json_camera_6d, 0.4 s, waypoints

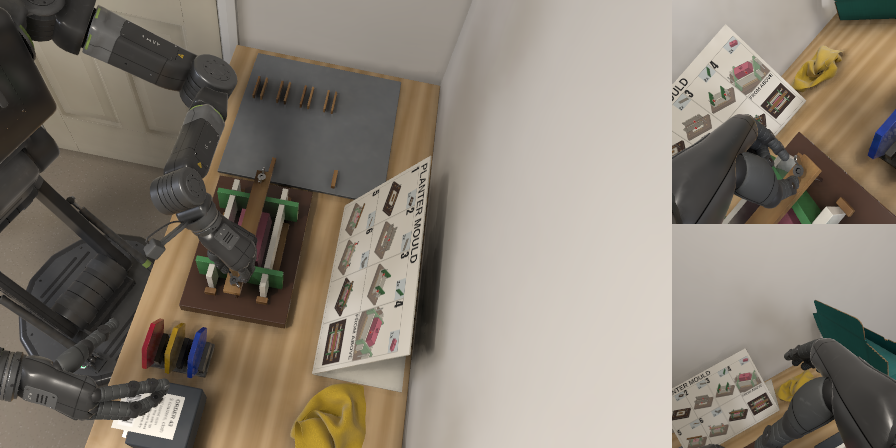R -277 182 748, 60 -25 76, 68 66 -32, 96, tips 15 -12 123, 21 106 124, 4 106 125, -13 107 122, -28 104 102. L -202 97 1066, -10 49 87, -89 -44 14, 11, tips 15 -28 124, 15 -65 125, 6 -43 75, -10 -40 66, -21 -39 60. Base. Camera 1151, 10 -48 -87
{"right": {"position": [-0.277, 0.182, 0.748], "rotation": [0.416, -0.711, -0.566, 0.684, 0.655, -0.320], "gripper": 0.096, "thumb": [0.015, -0.012, 0.123], "index": [0.021, 0.106, 0.124], "middle": [0.004, 0.106, 0.125], "ring": [-0.013, 0.107, 0.122], "little": [-0.028, 0.104, 0.102]}, "left": {"position": [-0.202, 0.097, 1.066], "rotation": [-0.453, 0.753, -0.477, -0.885, -0.443, 0.142], "gripper": 0.011, "thumb": [0.015, -0.028, 0.124], "index": [0.015, -0.065, 0.125], "middle": [0.006, -0.043, 0.075], "ring": [-0.010, -0.040, 0.066], "little": [-0.021, -0.039, 0.060]}, "base": [0.000, 0.000, 0.000]}

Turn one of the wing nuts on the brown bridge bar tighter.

{"right": {"position": [-0.277, 0.182, 0.748], "rotation": [0.416, -0.712, -0.565, 0.685, 0.654, -0.321], "gripper": 0.096, "thumb": [0.015, -0.012, 0.123], "index": [0.021, 0.106, 0.124], "middle": [0.004, 0.106, 0.125], "ring": [-0.013, 0.107, 0.122], "little": [-0.028, 0.104, 0.102]}, "left": {"position": [-0.202, 0.097, 1.064], "rotation": [-0.349, 0.802, -0.484, -0.931, -0.353, 0.087], "gripper": 0.011, "thumb": [0.015, -0.028, 0.124], "index": [0.015, -0.064, 0.125], "middle": [0.006, -0.043, 0.074], "ring": [-0.010, -0.040, 0.065], "little": [-0.021, -0.039, 0.059]}, "base": [0.000, 0.000, 0.000]}
